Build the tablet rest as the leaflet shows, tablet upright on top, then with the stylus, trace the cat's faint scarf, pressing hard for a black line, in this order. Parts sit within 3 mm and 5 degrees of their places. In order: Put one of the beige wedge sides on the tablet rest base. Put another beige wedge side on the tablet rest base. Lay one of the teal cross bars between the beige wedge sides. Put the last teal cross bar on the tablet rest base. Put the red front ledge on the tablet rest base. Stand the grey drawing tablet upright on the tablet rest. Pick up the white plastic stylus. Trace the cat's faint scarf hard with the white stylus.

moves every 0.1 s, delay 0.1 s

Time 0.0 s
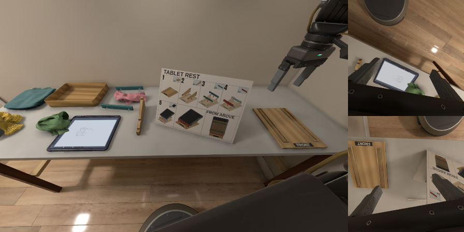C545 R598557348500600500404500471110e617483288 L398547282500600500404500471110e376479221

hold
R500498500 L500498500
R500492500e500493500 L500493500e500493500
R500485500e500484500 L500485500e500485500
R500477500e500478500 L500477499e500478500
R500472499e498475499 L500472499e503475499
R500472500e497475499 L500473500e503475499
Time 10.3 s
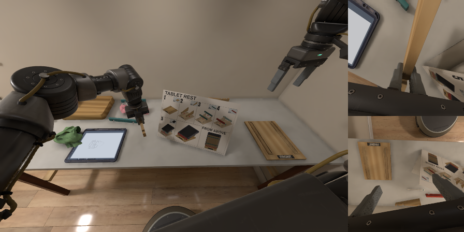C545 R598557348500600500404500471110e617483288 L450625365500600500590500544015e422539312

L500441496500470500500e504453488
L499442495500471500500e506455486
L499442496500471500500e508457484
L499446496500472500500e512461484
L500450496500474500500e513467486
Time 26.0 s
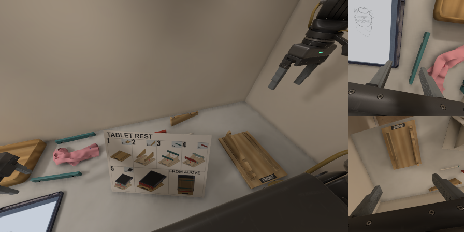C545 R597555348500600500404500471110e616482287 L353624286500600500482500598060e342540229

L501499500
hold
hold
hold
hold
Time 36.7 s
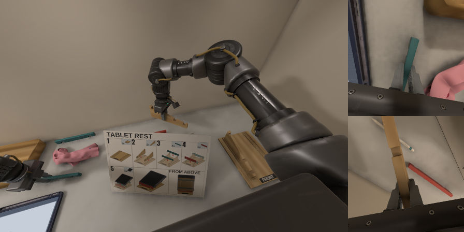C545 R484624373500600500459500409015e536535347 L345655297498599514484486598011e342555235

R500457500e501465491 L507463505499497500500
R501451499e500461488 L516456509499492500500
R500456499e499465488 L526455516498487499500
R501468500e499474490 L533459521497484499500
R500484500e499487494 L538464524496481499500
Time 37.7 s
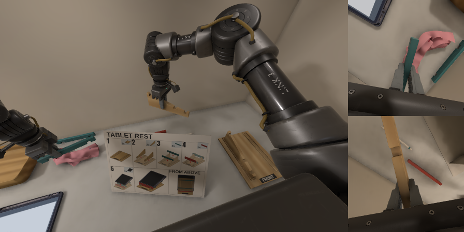C545 R483602372500600500459500409015e535517341 L372621315495600506440493579011e350534257

L543471527498478497500e531472536
L543471526498478497500e533471532
L541472525498480497500e532475528
L537474523499481498500e529482525
L529480518499485498500e522488518
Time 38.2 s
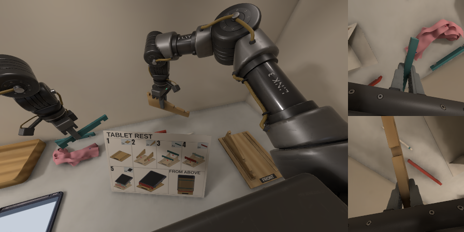C545 R483602373500600500459500409015e535517341 L393607328498600501415498553011e366519274

L520486513500489498500e517489512
L510493506500495499500
L504497502
hold
hold
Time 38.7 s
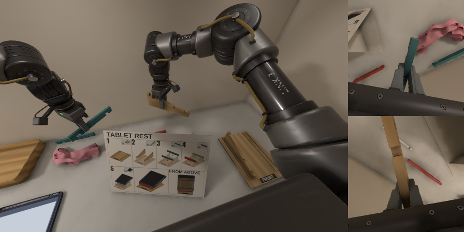C545 R483602373500600500459500409015e536517341 L400602333500600500409500541011e373515280

hold
B500500502
B500500508
B500500518
B500500528
R498499499 L498500498 B500500536
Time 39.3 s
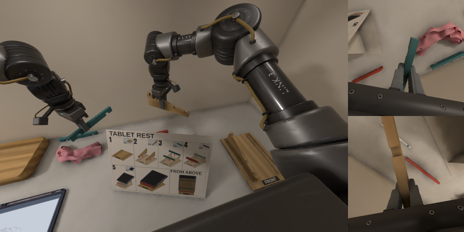C545 R483602373500600500459500409015e536517341 L400602333500600500409500541011e373515281

R498499499 B500500545
B500500552
R499499499 B500500560
L499500499 B500500567
L499500499500499500500 B500500573
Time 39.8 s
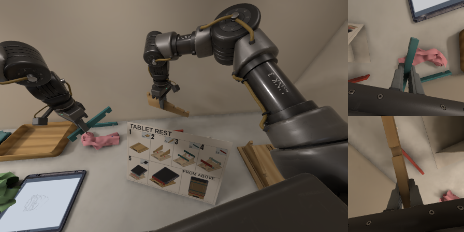C545 R483602372500600500459500409015e538517340 L400602332500600500409500541011e374515283

B500500576
L500499499 B500500581
R500499499 B500500583
B500500586
R499499499 B500500586
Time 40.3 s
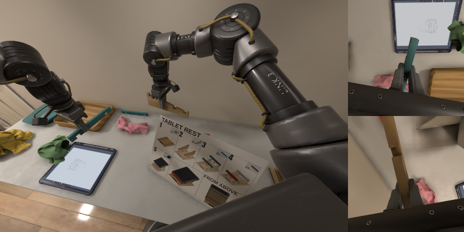C545 R483602372500600500459500409015e539517340 L399602332500600500409500541011e374515284

B500500585
B500500585
B500500581
B500500579
B500500574
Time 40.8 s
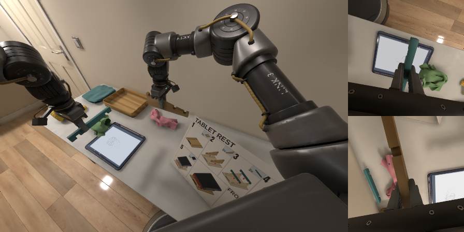C545 R483602372500600500459500409015e538517340 L399602332500600500409500541011e374515283

B500500570
R501500500 B500500564
B500500555
R502499500 B500500548
B500500540
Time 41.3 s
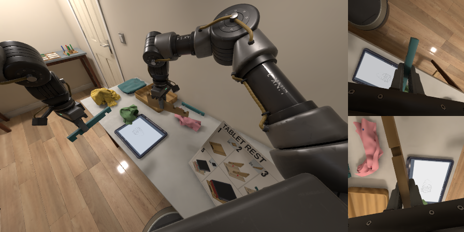C545 R483602373500600500459500409015e537517341 L400602332500600500409500541011e374515282

R502499500 L502499501 B500500530
B500500521
B500500512
R502500500 L502500501500501500500 B498500504
B491500500
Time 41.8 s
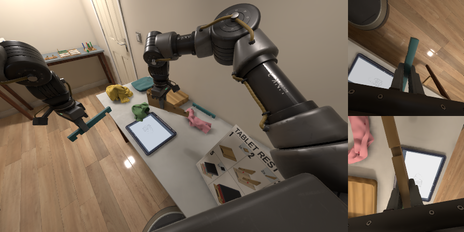C545 R483602373500600500459500409015e536517341 L400602333500600500409500541011e373515280

B486500499
B487500499
B494500498
B499500494
B501500488
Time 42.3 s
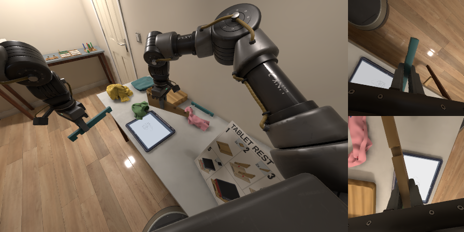C544 R483601373500600501459501409015e535517343 L400601333500600501409500541011e373515282

B501500482
B500500476
R503497498 B500500470
B500500464
L501500501 B500500459
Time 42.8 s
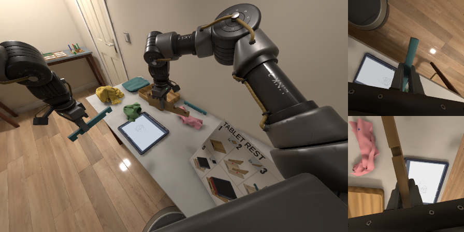C545 R484601373500600500459500409015e534517342 L400602333500600500409500541011e372515279

B500500455
R501500500 B500500449
B500500444
B500500439
L501499500 B500500435
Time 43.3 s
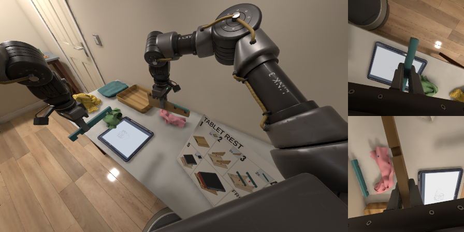C545 R484602373500600500459500409015e533517342 L400602333500600500409500541011e372515278

B500500431
B500500427
L501499500 B500500424
R501499499 B500500420
B500500418
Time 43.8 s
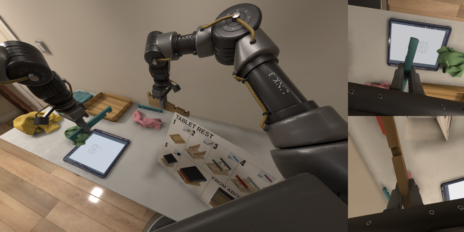C545 R484602373500600500459500409015e533517342 L400602333500600500409500541011e372515277

B500500415
B500500413
R501499499 B500500411
B500500411
B500500411
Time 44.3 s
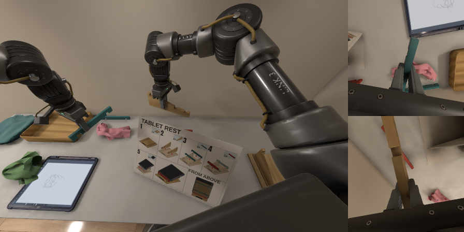C545 R484602373500600500459500409015e533517342 L400602333500600500409500541011e372515276

B500500409
B500500410
B500500409
B500500411
B500500414
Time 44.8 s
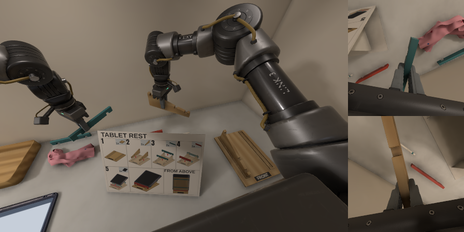C545 R484602373500600500459500409015e533517342 L400602333500600500409500541011e372515276

B500500415
B500500416
B500500418
B500500421
B500500425
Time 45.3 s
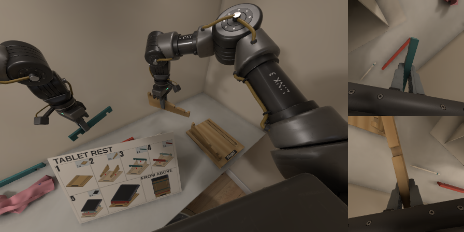C545 R484602373500600500459500409015e533517342 L400602333500600500409500541011e372515277

B500500429
R499499499 B500500431
B500500437
B500500442
R499499499 B500500446
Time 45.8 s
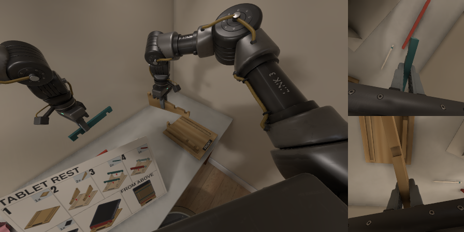C545 R484602373500600500459500409015e534517342 L400602333500600500409500541011e372515278

B500500450
L500500499 B500500457
B500500461
L499500499 B500500468
B500500473
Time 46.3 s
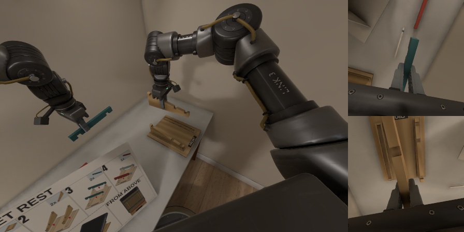C545 R484602373500600500459500409015e534517342 L400602333500600500409500541011e372515279

R499499500 L499499499 B500500479
B500500485
R498500499 L499499498 B500500491
R499500499
L499500499
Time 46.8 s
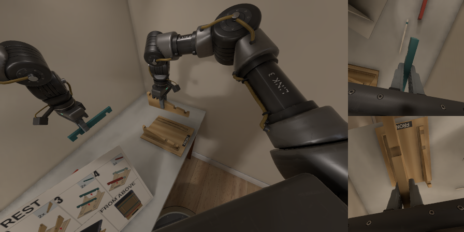C545 R483602372500600500459500409015e535517341 L400602333500600500409500541011e373515280

L500500500
hold
hold
R502510504
R503523509
